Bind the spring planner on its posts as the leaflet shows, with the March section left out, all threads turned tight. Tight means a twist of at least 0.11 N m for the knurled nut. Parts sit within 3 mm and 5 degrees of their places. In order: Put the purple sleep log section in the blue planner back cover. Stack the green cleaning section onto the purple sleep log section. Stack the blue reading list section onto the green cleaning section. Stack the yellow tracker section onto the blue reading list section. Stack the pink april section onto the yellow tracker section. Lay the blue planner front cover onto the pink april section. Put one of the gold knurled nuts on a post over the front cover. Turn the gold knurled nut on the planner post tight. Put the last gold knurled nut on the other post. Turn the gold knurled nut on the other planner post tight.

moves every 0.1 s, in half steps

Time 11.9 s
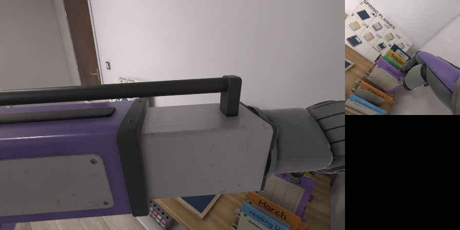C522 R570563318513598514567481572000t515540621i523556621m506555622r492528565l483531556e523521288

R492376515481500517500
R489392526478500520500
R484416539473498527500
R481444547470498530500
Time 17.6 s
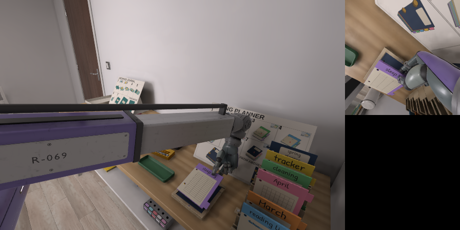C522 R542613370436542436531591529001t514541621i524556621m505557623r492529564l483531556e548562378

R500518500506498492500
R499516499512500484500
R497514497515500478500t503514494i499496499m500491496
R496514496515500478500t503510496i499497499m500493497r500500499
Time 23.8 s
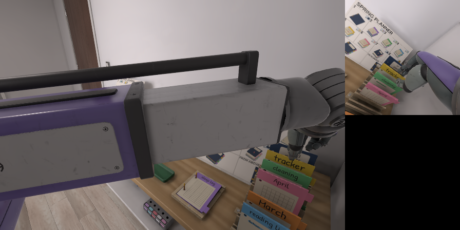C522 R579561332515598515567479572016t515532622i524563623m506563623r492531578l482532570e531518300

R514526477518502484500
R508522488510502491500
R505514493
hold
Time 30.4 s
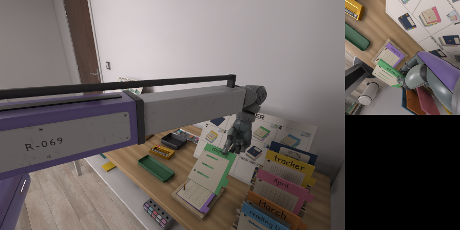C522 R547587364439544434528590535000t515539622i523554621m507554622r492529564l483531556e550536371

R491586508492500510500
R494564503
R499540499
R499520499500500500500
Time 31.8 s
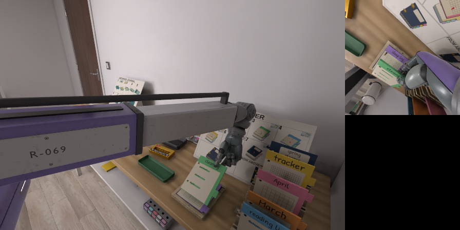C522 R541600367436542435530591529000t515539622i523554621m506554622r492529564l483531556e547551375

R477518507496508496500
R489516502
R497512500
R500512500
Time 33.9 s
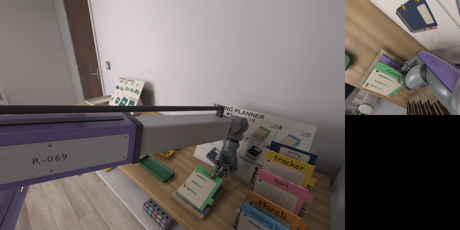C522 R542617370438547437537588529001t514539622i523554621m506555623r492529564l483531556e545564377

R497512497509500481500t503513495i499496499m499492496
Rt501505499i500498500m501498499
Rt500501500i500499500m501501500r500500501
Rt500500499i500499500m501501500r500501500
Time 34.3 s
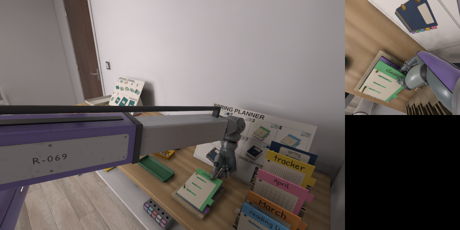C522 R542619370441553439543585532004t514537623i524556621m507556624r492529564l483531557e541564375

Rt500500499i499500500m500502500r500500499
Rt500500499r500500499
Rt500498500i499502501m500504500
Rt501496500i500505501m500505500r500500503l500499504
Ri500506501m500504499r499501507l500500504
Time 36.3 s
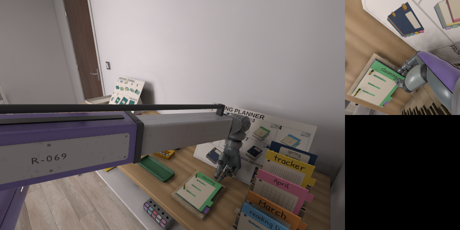C522 R547617372443560443546580538015t515532622i524563623m507563623r492531578l482532570e544561373

R522448504507500493500
R509428498
R501408489506500495500
R499394482509500492500
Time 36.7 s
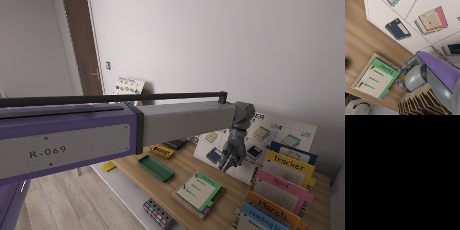C522 R550604372446564446549576542016t515532622i524563623m507563623r492531578l482532570e545550372

R501386469513498488500
R502386460518498484500
R503390446524498478500
R503398435527498476500
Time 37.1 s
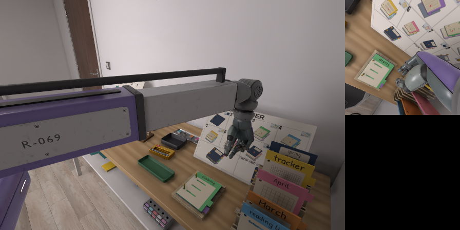C522 R551583364455577455557564551016t515532622i524563623m507563623r492531578l482532570e539529360

R507408421528498474500
R508420414528498474500
R509436406530498473500
R509448400528498472500
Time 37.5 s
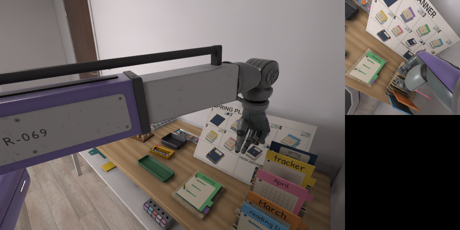C522 R553569349471591470566542563016t515532622i524563623m507563623r492531578l482532570e530516337

R509464397528498472500
R508476396528496472500
R508490398530496473500
R508498398530498473500
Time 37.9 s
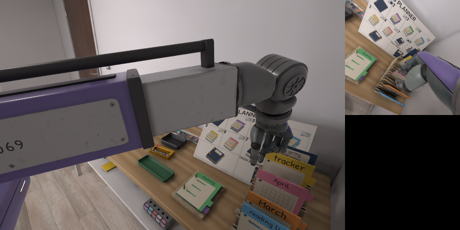C522 R555566331489599488570517570016t515532622i524563623m507563623r492531578l482532570e521514312

R509510403530498473500
R509518408528498472500
R508528417528498472500
R505534428528498472500
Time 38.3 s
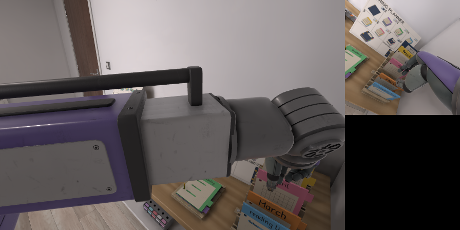C522 R558570315507600507569491571016t515532622i524563623m507563623r492531578l482532570e514522290

R503544438527498476500
R502548449524498478500
R502548466516498485500
R499542482510500491500
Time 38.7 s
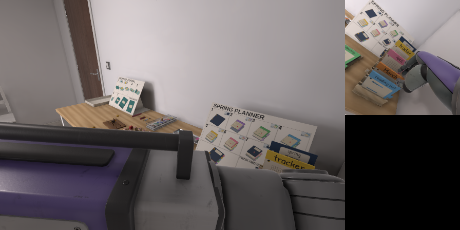C522 R559578306519596521566472570016t515532622i524563623m507563623r492531578l482532570e509535276

R499526493
R499510499
hold
hold
R500516500499498499500
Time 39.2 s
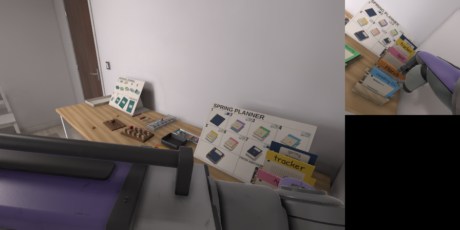C522 R559581306520596522566470569016t515532622i524563623m507563623r492531578l482532570e508539275

R500532500
R501548501
R500554500499500501500
R500548500
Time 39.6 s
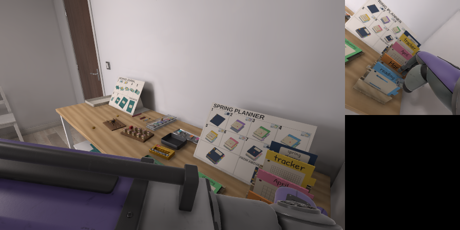C522 R559589306520596521565471570016t515532622i524563623m507563623r492531578l482532570e509545275

R500536500
R500518500
hold
hold
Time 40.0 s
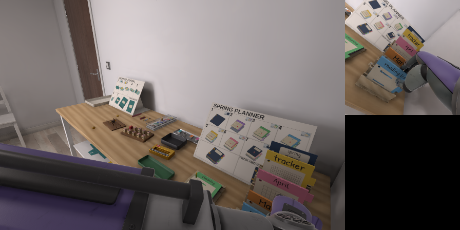C522 R559593306520596521565471570016t515532622i524563623m507563623r492531578l482532570e509549275

Rt500502500i500497500m500498500
Rt500506500i500494499m500495500
Rm500495500
Rt500505500i500495499m500495500
Rt500505500i500495499m500495500
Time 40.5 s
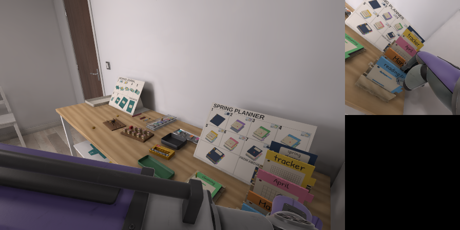C522 R559593306520596521565471570006t515537622i524558622m507558623r492531578l482532570e509549275

Rt500500499i500499500m500495500
Rt500499499m500495500
Rt501508497i499496499m499498499
Rt502515495i498493498m499496497r500499496l501499497
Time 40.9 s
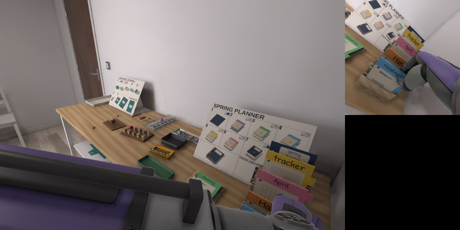C522 R559593306520596521565471570004t515536622i524556621m507554624r492531578l482532570e509549275

Rt502520492i498491497m499494496
Rt502518493r500499496l502499496
Rr500499496l502500496
Rr500499496l502500496
Rr500499496l501499496
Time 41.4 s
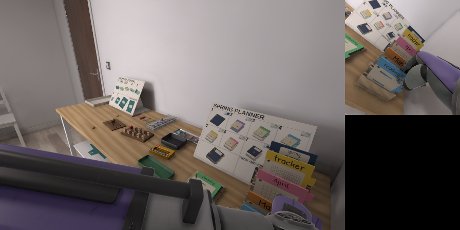C522 R559593306520596521566471570001t515539622i524555621m506554623r492529572l484531563e509549275

Rr500499496l500499496
Rr500499496l500499496
R499488501r500499496
R499468501499500501500r500499496l501500498
R499442501496500504500
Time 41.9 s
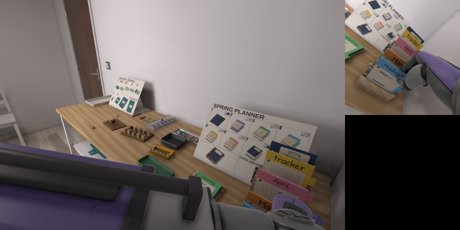C522 R559591306520596520566472570001t515539622i524555621m506554623r492528568l483530559e509547276

R500416500493500507500
R501394501490500509500m499493496r500500497l500501499
R500382503487500515500
R499382511482500519500
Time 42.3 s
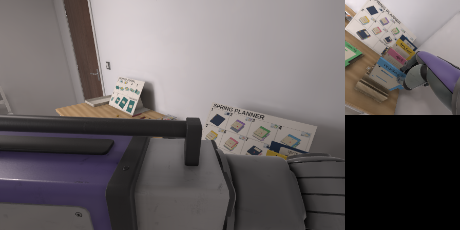C522 R559573307513598514567481572000t515539622i524554621m506554622r492528565l483531557e511530278

R497392524476500522500
R494412538473498524500
R491434549472498526500
R490454560472498528500
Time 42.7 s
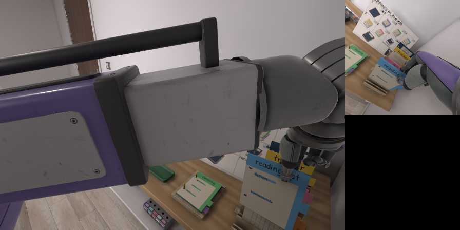C522 R558556312498600498568503573000t515539622i524554621m505554622r492528565l483531557e518510289

R488468567470500530500
R487480574469498531500
R485492579469498531500
R485506584470498530500
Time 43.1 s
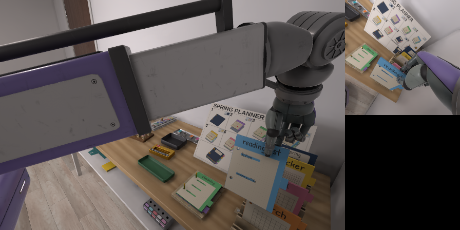C522 R555552325479595478564531570000t515539622i524554621m505554622r492528565l483531557e526501309

R485516587469500528500
R483528586469498528500
R483538586470498530500
R483550586470498530500t501516493i498492497m500494497r499501498
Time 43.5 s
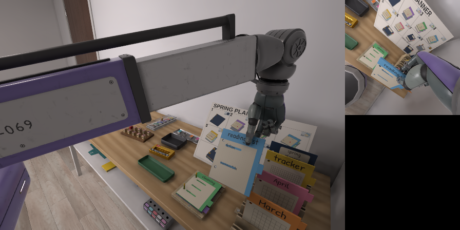C522 R551557341462583459555556562000t515539622i524554621m505554622r492528565l483531557e534504332

R485560581470498530500
R484572577470498530500
R485582570470500530500
R487592563469500528500
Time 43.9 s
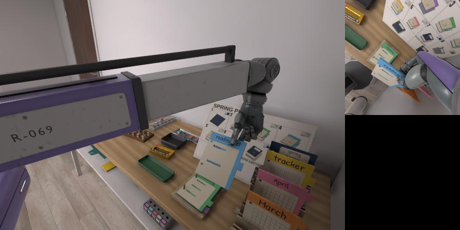C522 R548569355448564444542576549000t515539622i524554621m506554622r492528564l483531556e543518355

R490602555469498528500
R492606542473498524500
R494606529482500519500
R494590517491500511500
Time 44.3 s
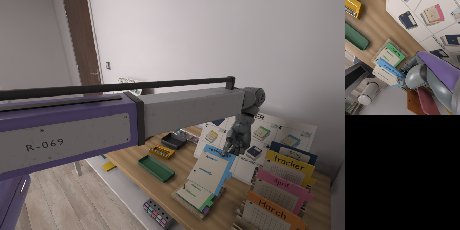C522 R546588364439544434528590534000t515539622i524554621m506554622r492528564l483531556e550540372

R495570507496500504500
R499542501499500501500
R499520499
R500506497
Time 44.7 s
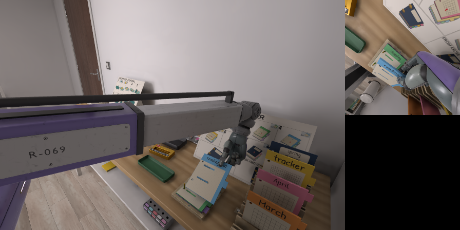C522 R546599365438541433525591532000t515539622i524554621m506554622r492528564l483531556e551550374

hold
hold
Rm500495498
hold
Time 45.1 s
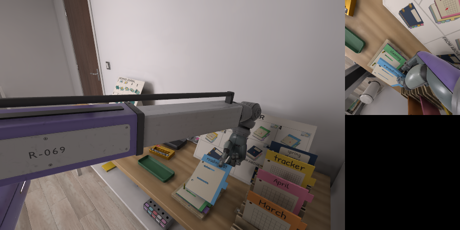C522 R546599365438541433525591532000t515539622i524554621m506554622r492528564l483531556e551550374

hold
R499498499
R497500500
R481504503497506497500
R467512506493510495500
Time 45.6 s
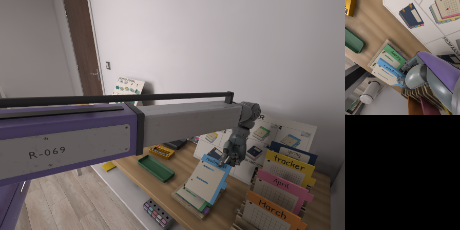C522 R545599365438541433526591532000t515539622i524554621m506554622r492528564l483531556e550550374

R460520507492512494500
R469524507493510495500
R481520503
R494514500
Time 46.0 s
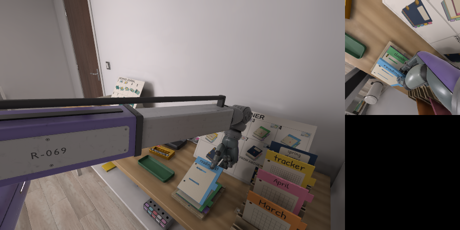C522 R539604367435540436531592526000t515539622i524554621m506554622r492528564l483531556e545554375

R499512499
R503514500
R506520503
R510526508
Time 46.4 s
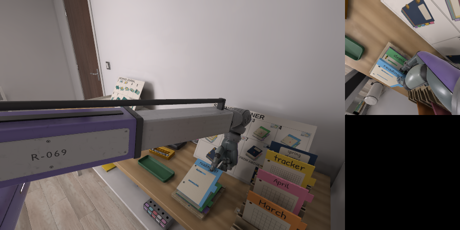C522 R539607367435540436531592526000t515539622i524554621m506554622r492528564l483531556e545557376

R507528507
R505524506
R503520503
R503520503
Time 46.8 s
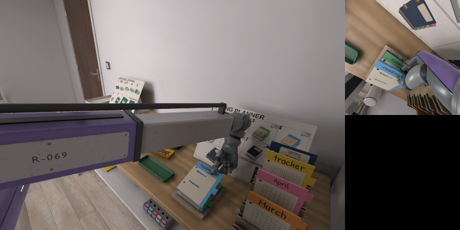C522 R541612369435540436530592526000t514539622i524554621m506556623r492528564l483531556e547562377

Rm499492496
R501506499
hold
hold
hold
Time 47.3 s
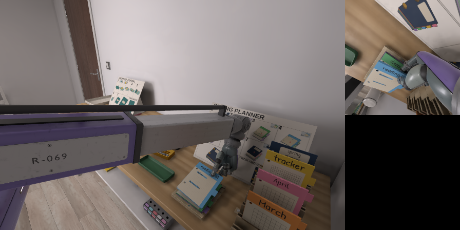C522 R541614369435540436531592526000t513539622i524553621m506556623r492528564l483531556e547563378

hold
hold
R500496497
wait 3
R496484496t504516494m500490496
R493470493
R491456490
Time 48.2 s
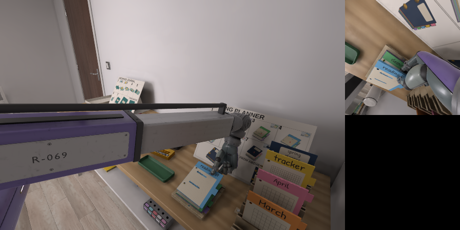C522 R540611368435540436531592526000t514539622i524554621m507555623r492528564l483531556e547561377

R489450488
R491456490
R493466490499502501500t502517493m499494497
R497480494
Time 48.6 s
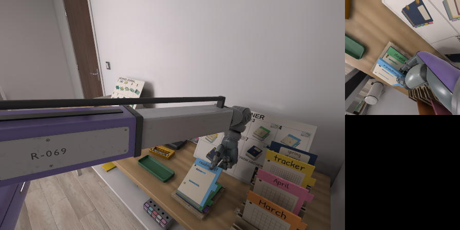C522 R539603367434540436531592525000t515539622i524554621m507554622r492528564l483531556e545555375

R499488496
hold
hold
hold
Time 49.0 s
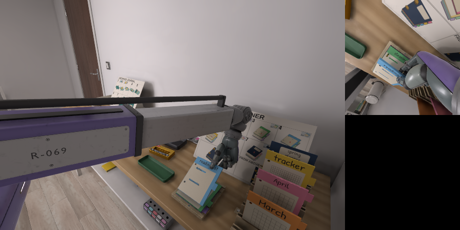C522 R539603367434539436531592525000t515539622i524554621m507554622r492528564l483531556e545554375

hold
R497498494503498500500
R497502494
R499506496
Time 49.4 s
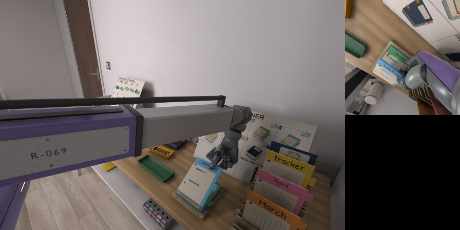C522 R539603366435540436530592526000t515539622i524554621m507554622r492528564l483531556e545554375

R500510500
R503514503
R507522507
R509532510
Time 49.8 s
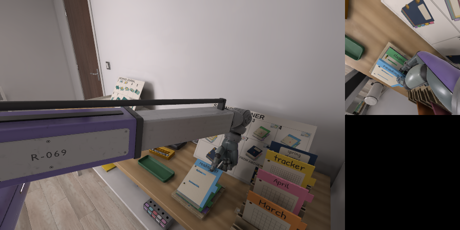C522 R540607367434540436530592526000t515539622i524554621m507554623r492528564l483531556e545556375

R510532508
R507526505
R504520502
R503518503i498493498m499492496
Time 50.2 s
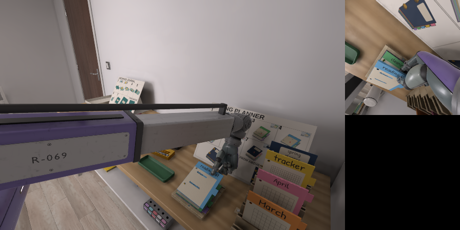C522 R541612369434540436530592526000t514539622i524554621m507556623r492528564l483531556e547562377

R501512501
R500506500
hold
hold
hold
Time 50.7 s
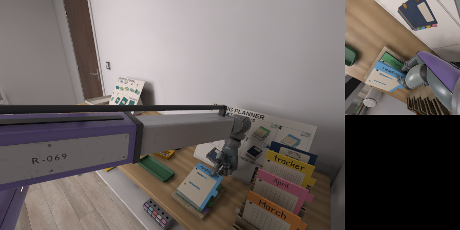C522 R541614369434540436530592526000t514539622i523553621m507556623r492528564l483531556e547563377

R500506497
R500514500501500499500
R500518500502500493500
R499516499502500487500t504517492i499494498m499490495
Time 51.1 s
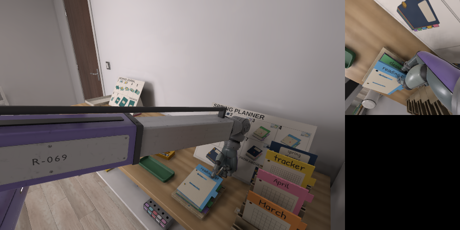C522 R541617369435542436532591527001t514539622i523554621m507556623r492528564l483531556e547565378

R497514497504500483500
R497512497504500483500t503513495i499495499m499493497
Rt500505498i499497499m500498499r500500499
Rt499500500i499499499m500501500r500500501l501500500
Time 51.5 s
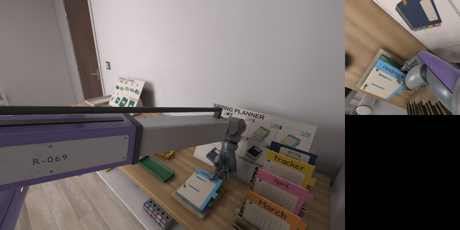C522 R541619369439547437540588527003t514538622i524556621m507555623r492528564l483531556e543565377

R497498497i499499500m500501500r499500500l499500500
R497498497501500499500t499500500m500502500r500500499l499500500
Ri499500500m500502500r500500499l500500501
Rt500498500i500502501m500504500l501500500
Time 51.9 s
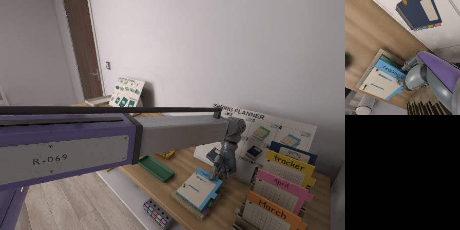C522 R541619369439548437540587528006t513536622i523557622m507557623r492528564l482531556e543565377

Rt501497499i500505501m500504500r500500503l501500504
Ri501505501m500504500r500501506l500500504
Rm500504501l500500509
Rt501500500m499504501r499502508l500500505
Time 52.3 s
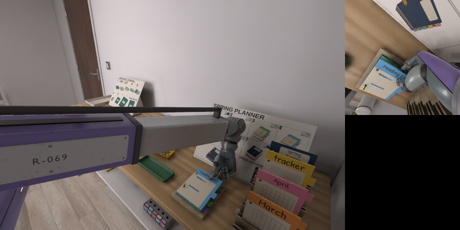C522 R541619369439548437540587528011t514533622i523560622m507559622r492529570l482531562e542565377

Rl500501508
R500498497m499504501r499502506
Rm500504501r500501503l500501506
Rr500501502l500501502
R497498497i501503500l500501502
Rl500501502
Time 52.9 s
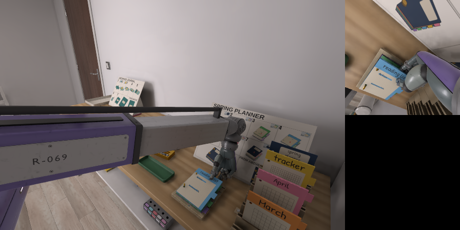C522 R541619369439548437540587528012t515534622i524561623m506561623r491532578l482532569e543565376

hold
R501500499501500499500t500499500i500503500m501504501
R508498500504500496500
R517498504509500495500t500498500i500505501m501505501
R524498505511500498500t500499500
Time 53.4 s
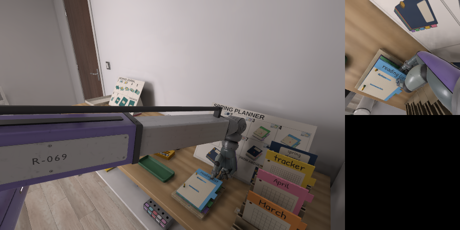C522 R543619370440551438542586530014t515533622i524562623m507563623r491532579l482532570e543564376

R529492506513500499500m500504501
R534482507510500496500i501505501
R529460506509500495500i500502500m500499500
R515434502506500495500i500498499m500497499
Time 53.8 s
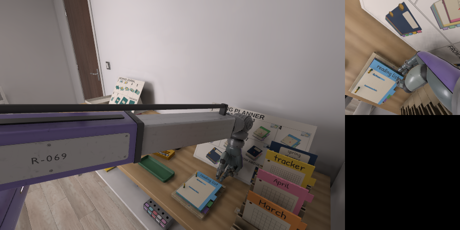C522 R549616372441556441543583536019t515532622i524566623m507566624r491532579l482532570e547560375

R506410495507500493500
R503392489512498489500i500498500
R509380483519498483500
R515374478525498477500
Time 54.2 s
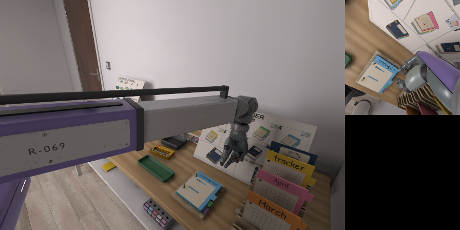C522 R550597371446564446549576542016t515532622i524564623m507564623r491532579l482532570e545541370

R520378471530498473500
R523386466531498472500
R526394463533498470500
R530406459533498470500
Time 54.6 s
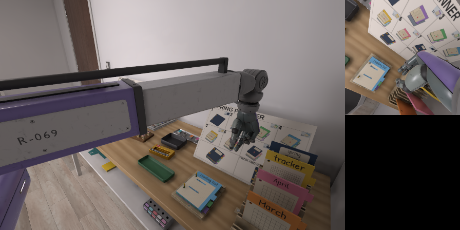C522 R555576366460582460560557556016t515532622i524563623m507564623r491532579l482532570e539520355

R533414456531498469500
R536424454530498470500
R538432452531496472500
R539442451533496470500
